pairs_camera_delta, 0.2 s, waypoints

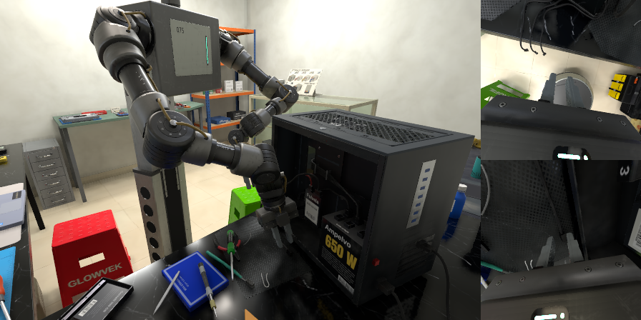R 132 242 745, 28 92 28, 92 -34 21, 24. L 46 106 1043, 26 96 6, -77 24 -59, 20. Base. Camera 1321, -2 -93 -36

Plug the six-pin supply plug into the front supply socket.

R: position x=+4 y=+6 z=+3 rotation rx=-0.8 ry=+0.4 rz=+3.3 | L: position x=+0 y=+0 z=+0
